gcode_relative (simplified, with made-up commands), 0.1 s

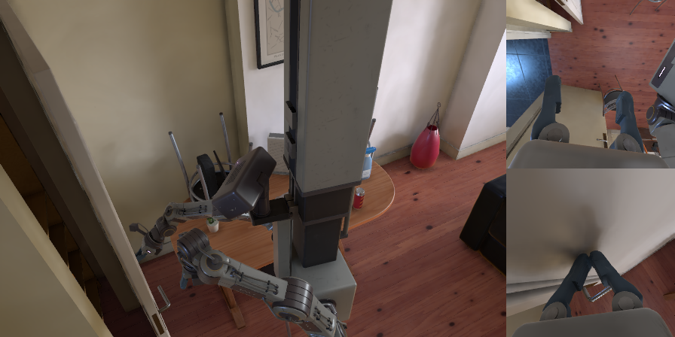R 584 -253 1229, 75 11 -65, -5 -97 -22, 0. L 356 76 1490, 5 -10 -99, -100 3 -6, 72. Base. Camera 302 674 2388, -14 -74 -66, -97 24 -6

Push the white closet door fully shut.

T1 G91 G1 X14.3 Y4.7 Z0.1 A0.1 B-0.3 C-0.7 S0.0
